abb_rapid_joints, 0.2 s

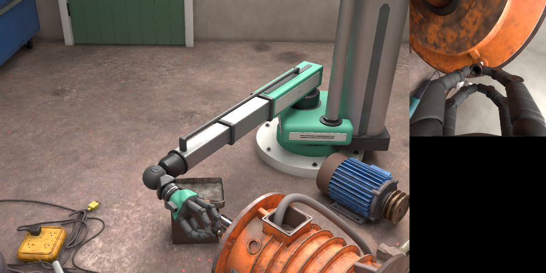R joints -55 215 215 78 -82 -108, 400 908 292, -71 67 -21, -38 -10 92, 16, tips 19 -18 147, 18 13 145, -18 4 143, -18 -6 143. Torso joints 14. Camera 349 1907 1184, 6 -86 -51, -100 -6 -1
MoveAbsJ [-54.8,215.2,215.2,77.5,-82.1,-107.7], vmax, fine, tool0;
g_MoveTo 15.8;
Set_thumb [19.1,-18.5,146.6];
Set_index [18.4,13.3,144.7];
Set_middle [-18.4,3.7,143.0];
Set_ring [-18.4,-6.1,143.0];
Set_torso [13.5];

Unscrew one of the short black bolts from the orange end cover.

MoveAbsJ [-54.8,213.0,212.9,78.6,-82.4,-132.7], vmax, fine, tool0;
g_MoveTo 0.8;
Set_thumb [18.3,6.7,134.3];
Set_index [19.4,-17.9,129.6];
Set_middle [-18.4,-20.6,126.4];
Set_ring [-18.4,19.0,127.3];
